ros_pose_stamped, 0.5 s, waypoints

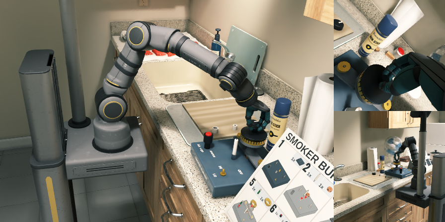R 498 -218 1077, 1 0 -100, 100 1 1, 12, tips 13 26 104, 20 51 105, 5 50 105. Base. Camera 7 -1032 1611, 21 86 -47, 97 -22 4
pose: {position: {x: 0.4982, y: -0.2185, z: 1.0770}, orientation: {x: 0.705, y: 0.709, z: 0.004, w: 0.004}}
gripper: {position: 0.0118}
thumb: {thumb_x: 0.0130, thumb_y: 0.0262, thumb_z: 0.1041}
index: {index_x: 0.0203, index_y: 0.0512, index_z: 0.1048}
middle: {middle_x: 0.0053, middle_y: 0.0500, middle_z: 0.1052}
base: {forward: 0.0000, left: 0.0000, turn_left: 0.000}

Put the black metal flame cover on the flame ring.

pose: {position: {x: 0.4979, y: -0.2182, z: 1.0707}, orientation: {x: 0.705, y: 0.709, z: 0.004, w: 0.004}}
gripper: {position: 0.0000}
thumb: {thumb_x: 0.0141, thumb_y: 0.0409, thumb_z: 0.0992}
index: {index_x: 0.0188, index_y: 0.0437, index_z: 0.1030}
middle: {middle_x: 0.0050, middle_y: 0.0432, middle_z: 0.1024}
